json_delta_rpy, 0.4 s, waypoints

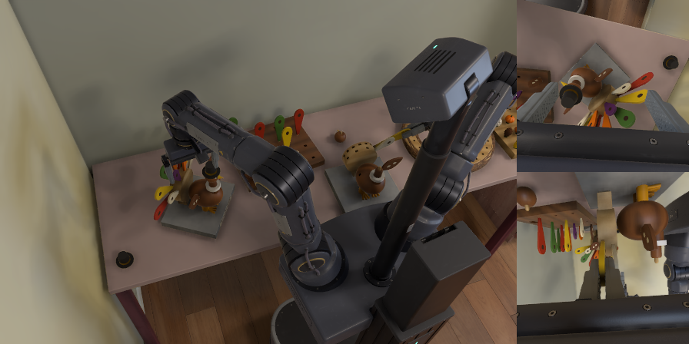R 331 -325 167, 14 93 -34, -99 15 0, 6. L 344 379 341, 0 0 -100, 0 100 0, 110. Base. Camera -413 538 1318, 55 -25 -79, -42 -91 0

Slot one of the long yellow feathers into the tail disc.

{"right": {"position": {"x": 0.7, "y": 2.6, "z": -1.6}, "rotation": {"roll": -0.3, "pitch": 0.1, "yaw": 0.1}, "grip": 0.00}, "left": {"position": {"x": 0.3, "y": 0.6, "z": -0.3}, "rotation": {"roll": -0.1, "pitch": 0.0, "yaw": 0.0}}, "base": {"forward": -0.1, "left": 0.1, "turn_left": 0.0}}
